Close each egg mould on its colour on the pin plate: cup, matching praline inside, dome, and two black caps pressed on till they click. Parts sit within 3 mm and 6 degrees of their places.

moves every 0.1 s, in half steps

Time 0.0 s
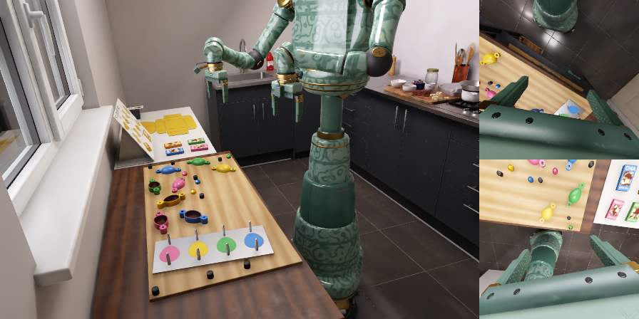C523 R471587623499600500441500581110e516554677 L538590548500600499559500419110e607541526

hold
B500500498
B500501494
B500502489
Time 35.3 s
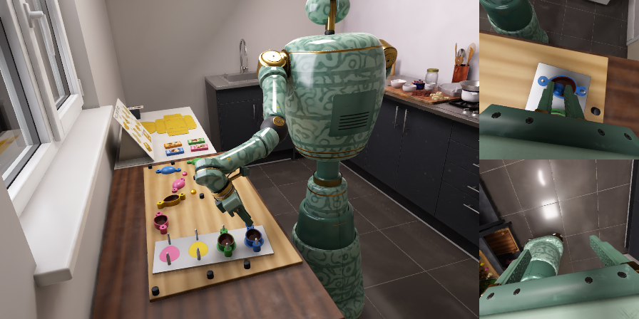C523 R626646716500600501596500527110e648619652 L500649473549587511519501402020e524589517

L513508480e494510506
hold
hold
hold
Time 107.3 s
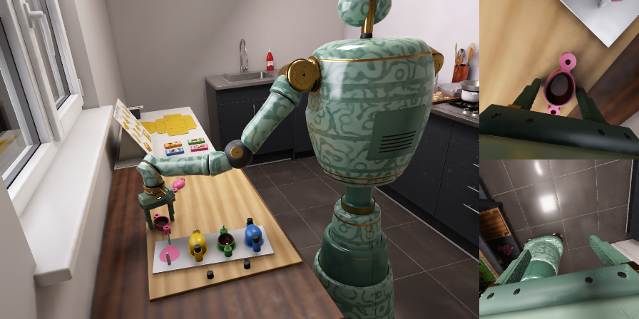C523 R643646660500600501596500527110e665620596 L422665501500600500416500445066e494602500

hold
hold
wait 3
L500480500
L501458498500498500500
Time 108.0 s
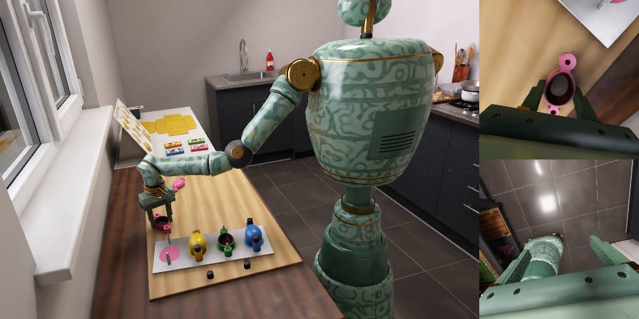C523 R643646660500600501596500527110e665620596 L422665501500600500416500445052e494602500

L503430492500486500500
L505414484501468498500
L510436469501442498500
L516472456500418500500
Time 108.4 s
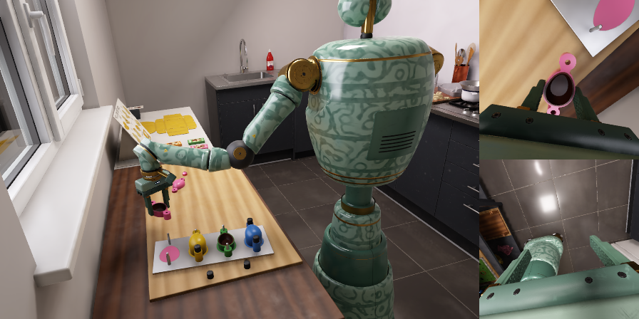C523 R643646660500600501596500527110e665620596 L423648497500600501433500426052e495602497

L518492450498408499500e512514503
L519498448498406499500e510512506
L518498450500404500500
L518498450500406500500
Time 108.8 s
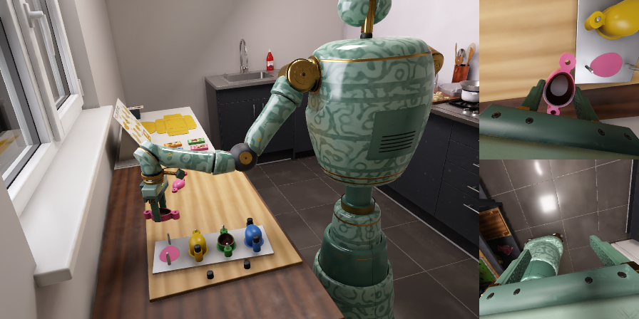C523 R643646660500600501596500527110e665619596 L427647486500600501499501400052e498604498

L519500448498406499500
L518500450497406501500
L518500450497404501500
L518498450500404500500
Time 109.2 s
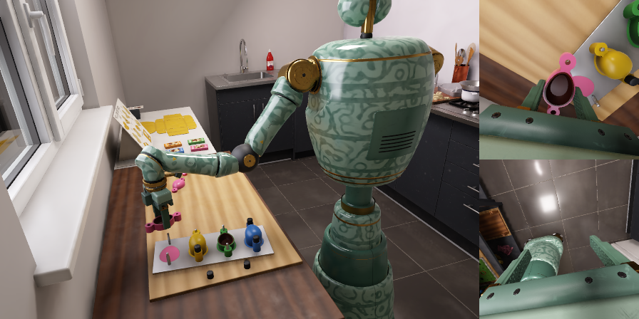C523 R643646660500600501596500527110e665620596 L431648475500600500567500425052e499605499

L518498450500406500500
L518500450497408501500
L517506451497410501500
L516510456498418499500
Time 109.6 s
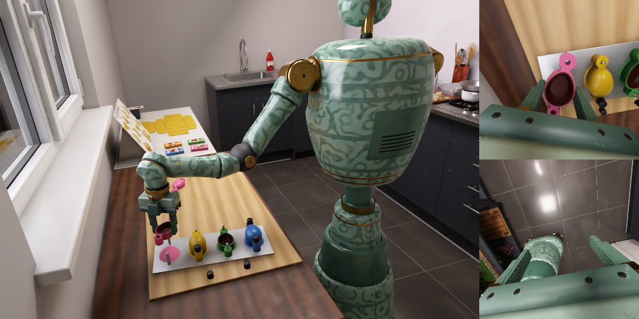C523 R643646660500600501596500527110e665619596 L435648464500600500599500487052e497605499

L510510469500442500500
L505510482499468502500
L503506492497486501500
hold
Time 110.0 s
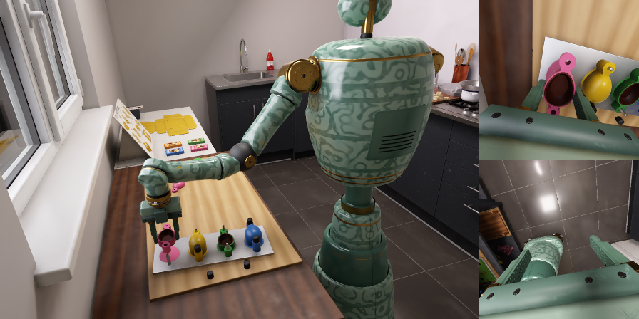C523 R643646660500600501596500527110e665619596 L437651459500600500598500517052e497604499

L500498500500500500500
hold
hold
L499502502
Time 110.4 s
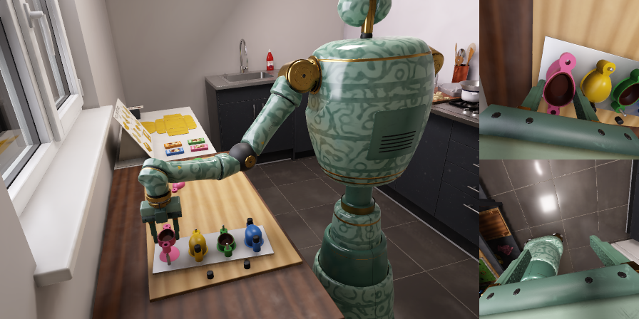C523 R643646660500600501596500527110e665619596 L437651459500600500598500518052e497604499

L498506503
L499510502
L500510500
L501512498
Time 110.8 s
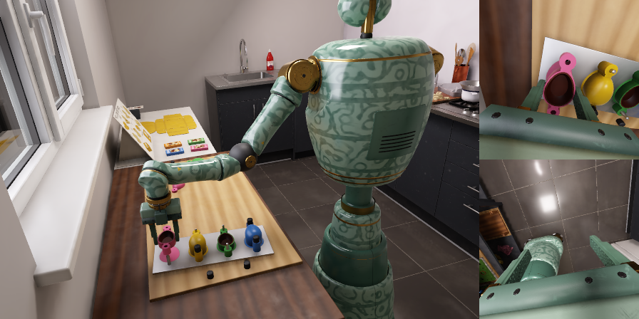C523 R643646660500600501596500527110e665619596 L437653459500600500598500518052e497604498

L500516500
L500522500
L500526500
L500528500
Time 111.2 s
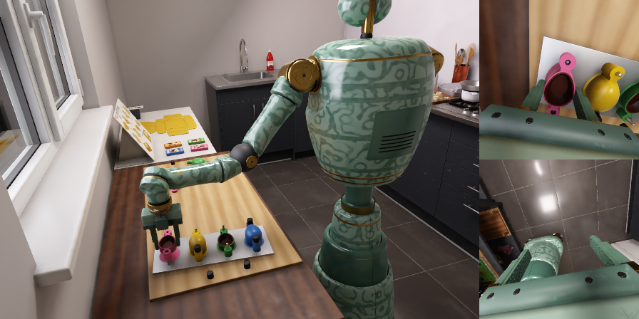C523 R643646660500600501596500527110e665619596 L437658459500600500598500518052e498604497

L500528500
L500520500
L500512500
hold
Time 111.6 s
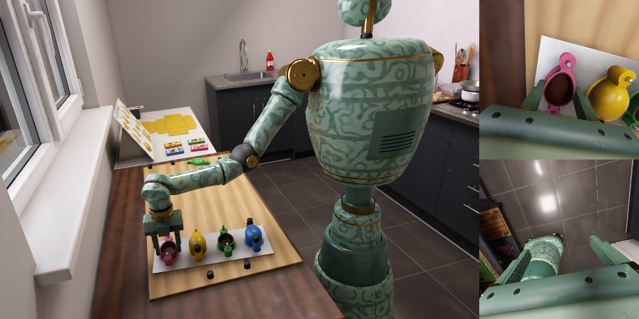C523 R643646660500600501596500527110e665619596 L436662459500600500598500518052e499604496

L500500500
hold
hold
L500500500500500500510
hold
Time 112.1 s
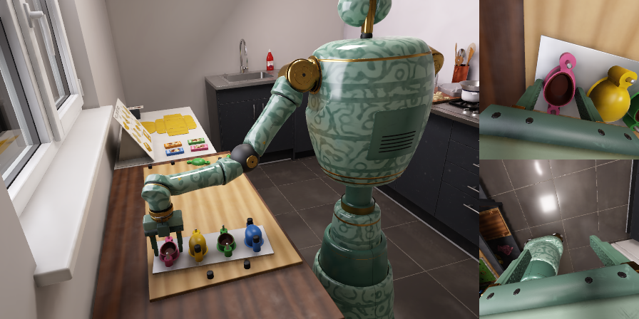C523 R643646660500600501596500527110e665619596 L436663459500600500598500518062e499604496

L500498500
hold
L501488498
L503470499
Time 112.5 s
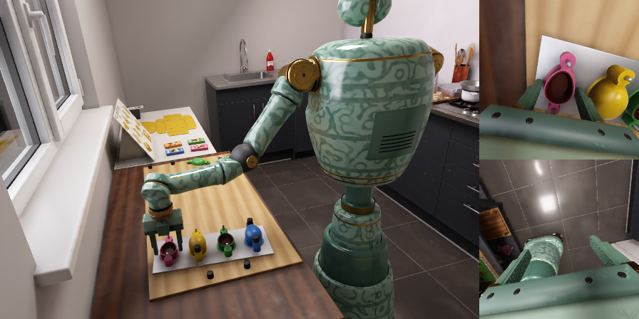C523 R643646660500600501596500527110e665619596 L437661459500600500598500518062e499604496

L501450510e496504510
L498430522503500499500
L496438552506500502495
L494468591511498502500
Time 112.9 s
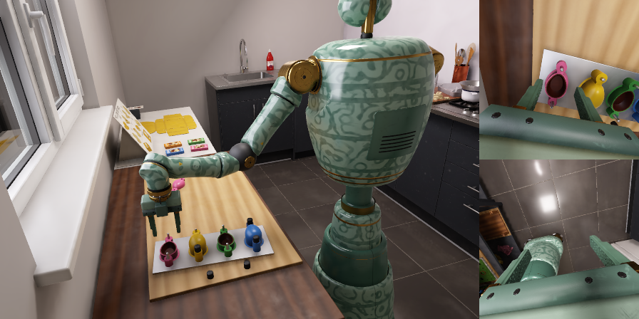C523 R643646660500600501596500527110e665619596 L436648468498600503598501518057e497606503

L494492622512498500493
L491500637514498500500e493518600
L491502641516498501496e499514599
L491500641515496502500e503508596
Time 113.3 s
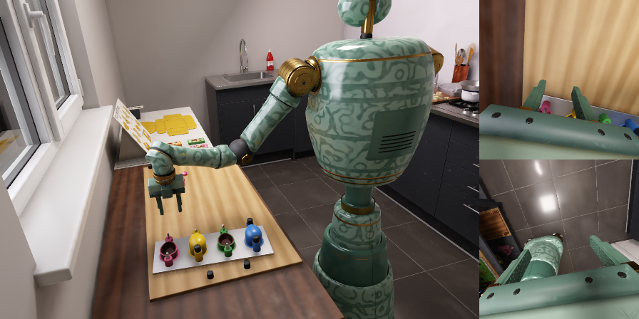C523 R643646660500600501596500527110e665620596 L434648497497599513598501520049e495610524

L492500642515496502495e508502592
L491500644518498502500e512498586
L491500641518498502496e514498578
L491500641515498502500e519498571
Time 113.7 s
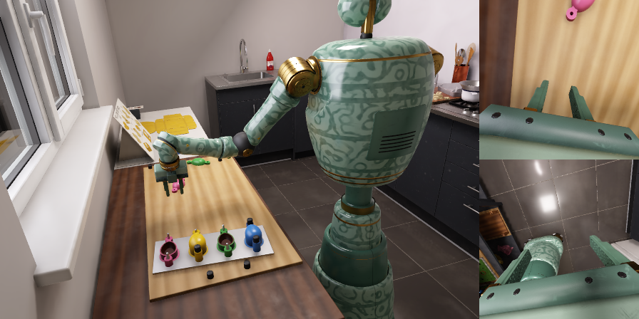C523 R643646660500600501596500527110e665620596 L431648528494597524597500523040e498611543

L492502642515498502497e524498563
L494500641517498504500e525496554
L492500639517498504500e524496548
L492500639517496504500e521496542
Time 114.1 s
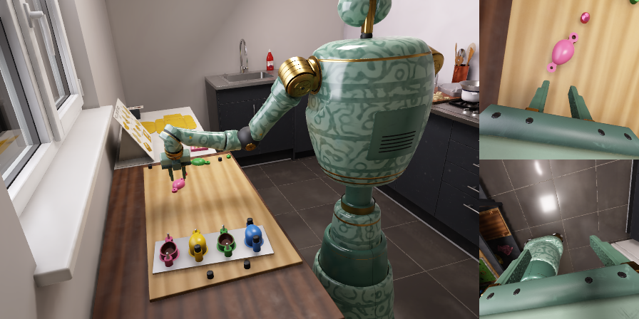C523 R643646660500600501596500527110e665620596 L429648559491594534597500525037e503610556

L494502641517496504500e520494536
L492502639516498505500e516492531
L491506637514498504500e510492525
L494518629514498504500
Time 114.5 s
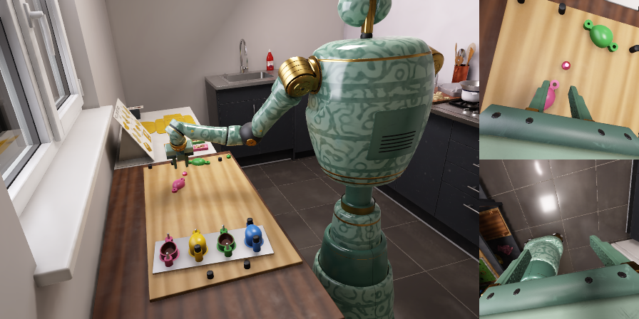C523 R643646660500600501596500527110e665620596 L427649589488589544596500527037e506608563

L496522604512498503500
L497518564508498503500
L498512529505498503500
L499506509
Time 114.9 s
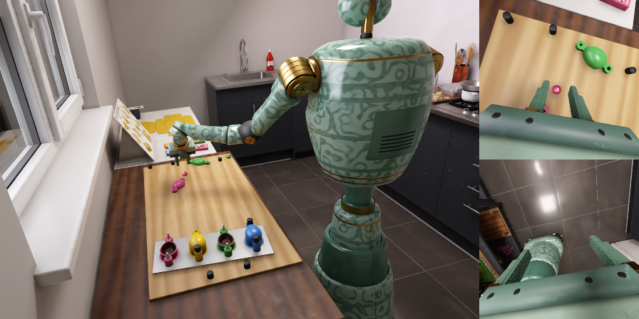C523 R643646660500600501596500527110e665620596 L426652602486587548596500528037e506607565

hold
hold
L502512497
L500526496
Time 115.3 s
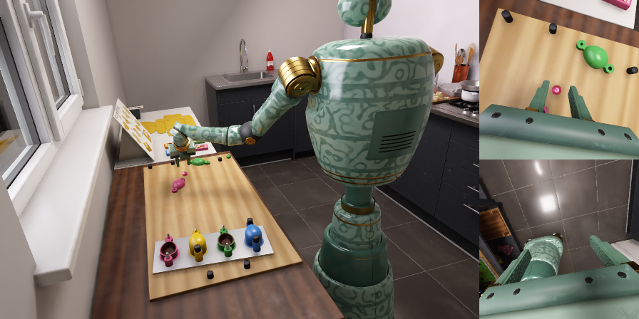C523 R643646660500600501596500527110e665620596 L426654602486587548596500528037e506607564

L500536496
L500540496
L501534498
L501526498
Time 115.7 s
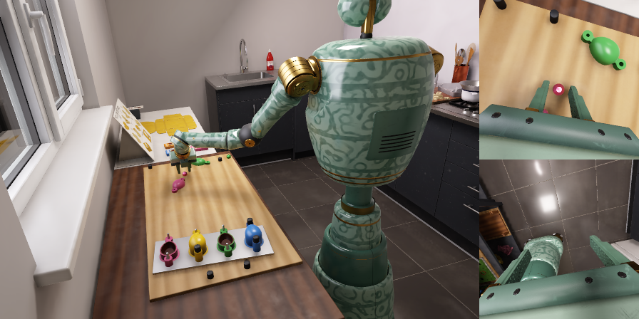C523 R643646660500600501596500527110e665620596 L426662601486587548596500528037e505609561

L501514498
L501506498
hold
hold
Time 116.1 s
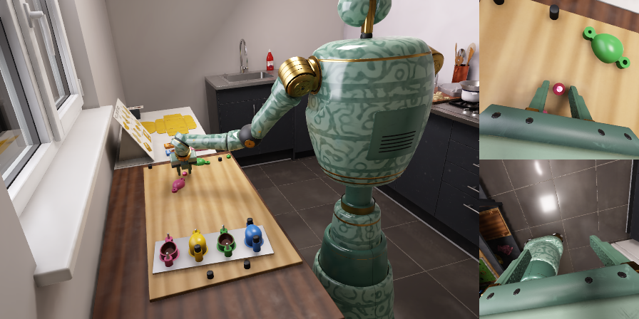C523 R643646660500600501596500527110e665620596 L426664601486587548596500528037e505609560

L500498500500500500481
hold
hold
hold
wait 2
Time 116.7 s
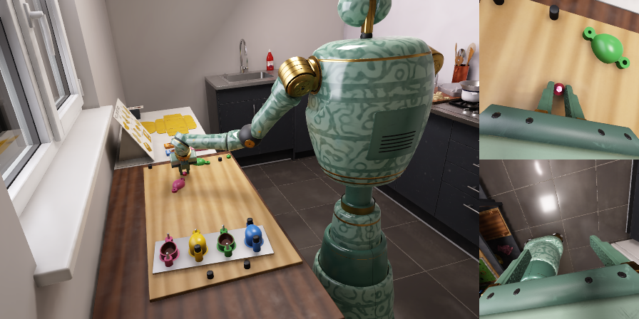C523 R643646660500600501596500527110e665620596 L426664601486587548596500528020e505609560

L498480499
L498456496
L500430481501494498500
L503416454501486498500e519500522
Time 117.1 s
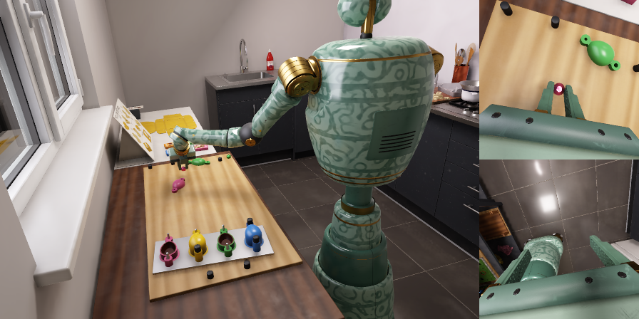C523 R643646660500600501596500527110e665620596 L426654599485586548595500530020e506608563

L506438416500476500500e526512507
L508472384500466500500e530520493
L508492368500462500500e527522484
L509498363498460499500e520520484
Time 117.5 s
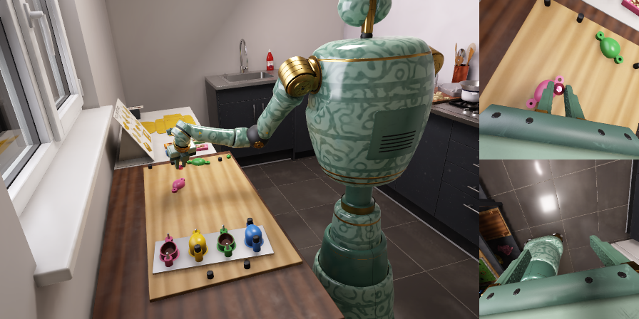C523 R643646660500600501596500527110e664619596 L428646576474586544586500551020e513612563

L509500363498460499500e508506498
L509502363498460499500
L507500362498458499500
L506500359498458499500e480496490
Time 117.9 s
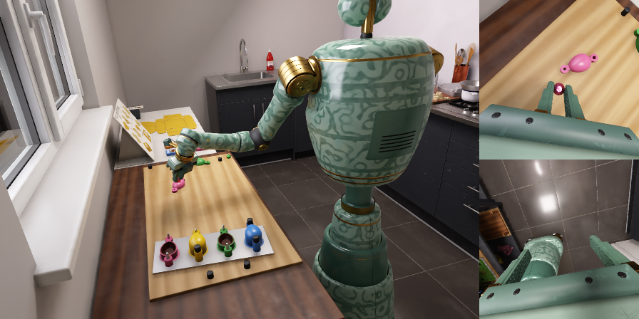C523 R643646660500600501596500527110e664619596 L430646546462586534566500575020e513613561

L508500361498460499500e475496484
L510500362498460499500e473500471
L508500361500458500500e462492471
L508498361500458500500
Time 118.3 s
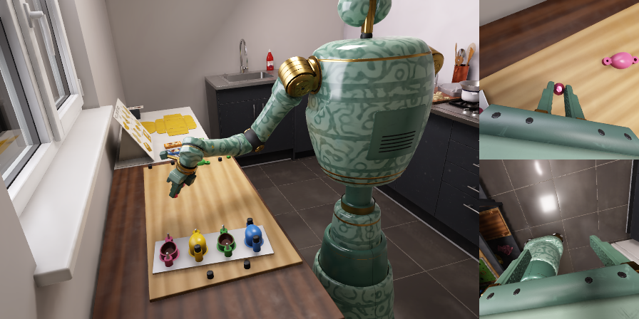C523 R643646660500600501596500527110e665620596 L432646520455586523544499590020e506612556

L509500363498460499500
L507500362497460501500e473504438
L507498362497458501500e477504431
L508500361498458499500e478502427
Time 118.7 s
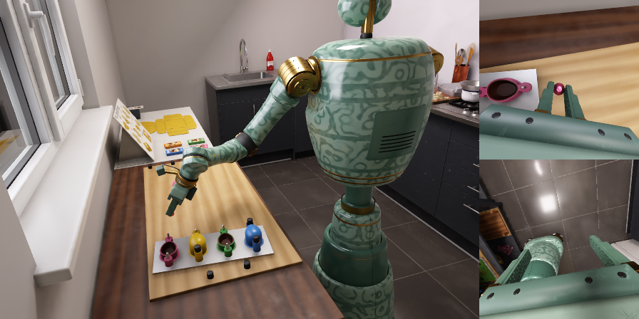C523 R643646660500600501596500527110e665620596 L434646486450586506510499599020e499612543

L509508366498460499500e485502424
L507516377497464501500e492502426
L505516413499474502500e500502448
L504512453499484502500
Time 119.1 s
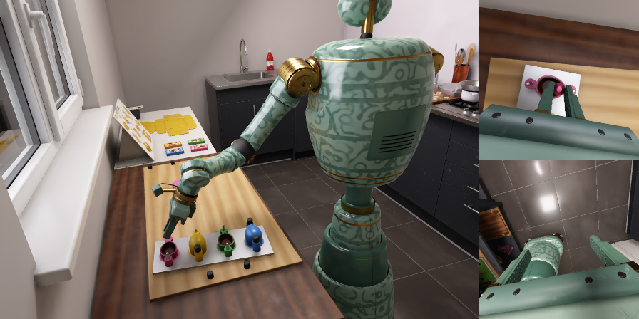C523 R643646660500600501596500527110e665620596 L436649462450587494486499599020e497612528

L501506479
L500500493
hold
hold
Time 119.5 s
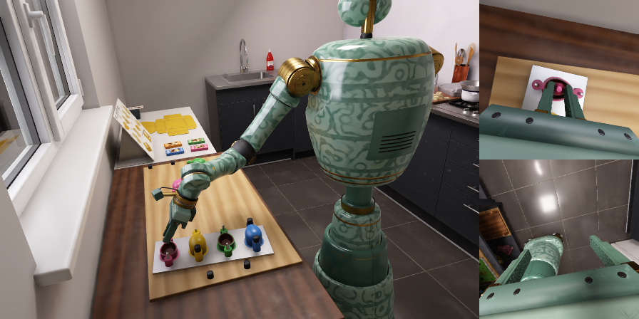C523 R643646660500600501596500527110e665620596 L436650459450586492482500598020e497612527

L500514500
L499526502
L499534502
L502534501
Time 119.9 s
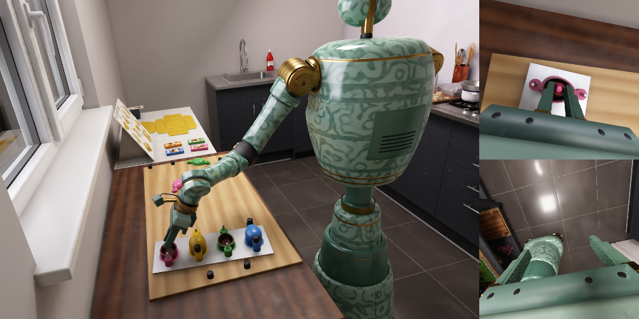C523 R643646660500600501596500527110e665620596 L436656459450586492483500598020e499613526

L503530499
L501522498
L501512498
L500506500
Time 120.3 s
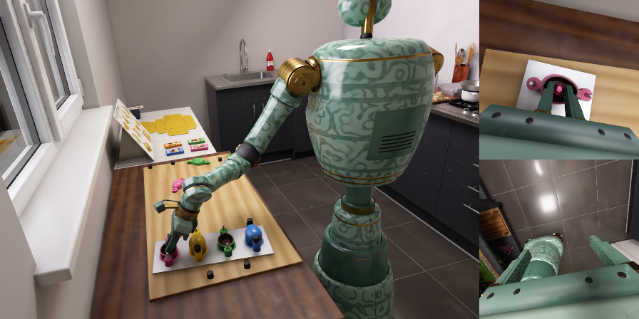C523 R643646660500600501596500527110e665620596 L436660459450586492482500598020e501615525

hold
hold
hold
L500500500500500500505
hold
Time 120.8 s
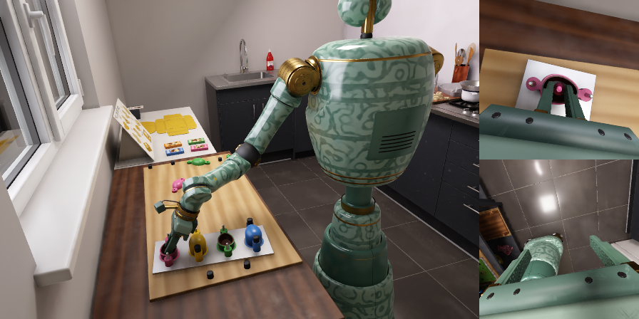C523 R643646660500600501596500527110e665620596 L436660459450586492482500598025e501615525

hold
L503498499
L503488499
L500470500498500499500
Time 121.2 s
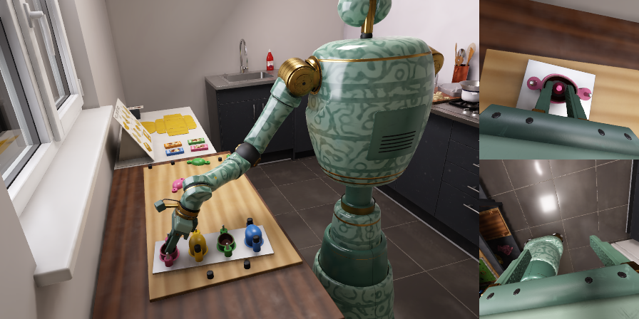C523 R643646660500600501596500527110e665620596 L436660459450586491482500598025e501615526

L497452512499506497503e485490512
L496440533500516496500
L493450567501530491509
L489478607500548486500
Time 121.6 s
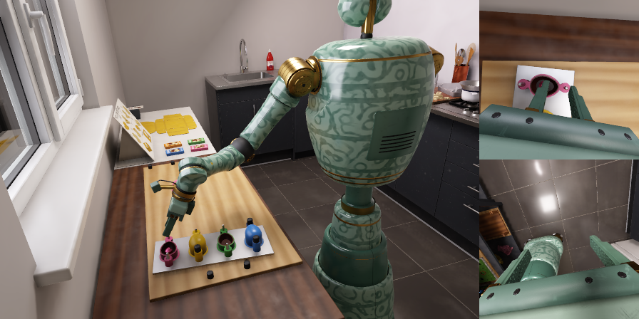C523 R643646660500600501596500527110e665620596 L435648470454589499499501600037e497611531

L486496631499562483509e497492550
L486500641498568480500e502494549
L486500641496568481510e503492552
L487502643495568482500e504490553
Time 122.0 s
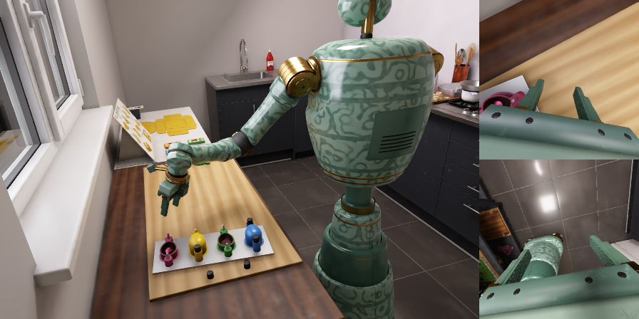C523 R643646660500600501596500527110e665620596 L432648497469594513542501591056e497610542

L487502643491568485509e508490550
L487502643490568486500e509492546
L486500645489568488503e506492542
L487500643486568489500e505490537
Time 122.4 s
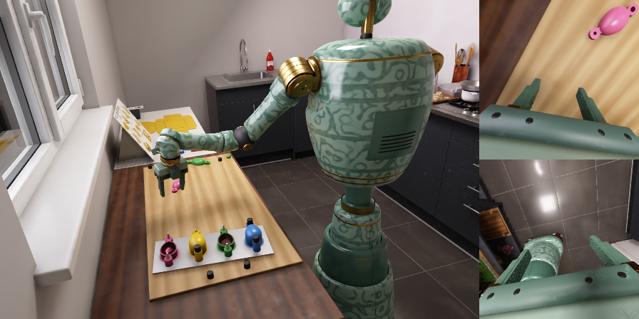C523 R643646660500600501596500527110e665620596 L428648528487598516581501558068e498608552

L489502644485568490500e501486532
L489502644485568493500e497484527
L488510642486566496500e493482519
L488522635485562498500e485480512
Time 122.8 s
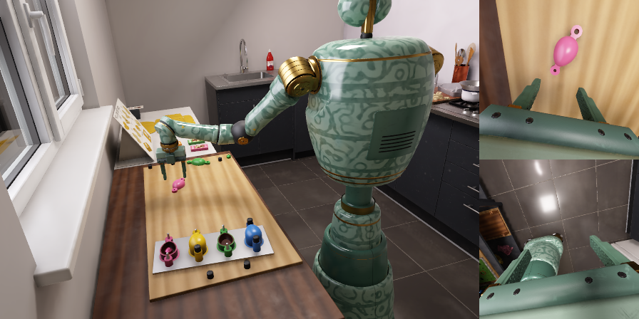C523 R643646660500600501596500527110e664619596 L425649563500600505600500505068e498605558

L492528606488550500500
L496526566494532501500
L498514532499516502500
L500506512
